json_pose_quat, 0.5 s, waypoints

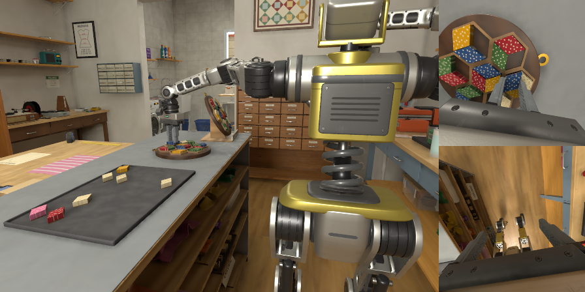R 394 -89 295, 0 0 -100, 0 -100 0, 110. L 336 651 54, 0 0 -100, 39 92 0, 29. Base. Camera -755 106 313, 93 28 -24, 29 -96 -1
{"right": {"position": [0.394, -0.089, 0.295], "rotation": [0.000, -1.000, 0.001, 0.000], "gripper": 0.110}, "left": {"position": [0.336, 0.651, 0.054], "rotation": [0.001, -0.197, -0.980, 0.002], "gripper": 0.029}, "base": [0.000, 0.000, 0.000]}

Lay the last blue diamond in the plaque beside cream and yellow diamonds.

{"right": {"position": [0.394, -0.089, 0.296]}, "left": {"position": [0.338, 0.652, 0.046], "gripper": 0.039}}
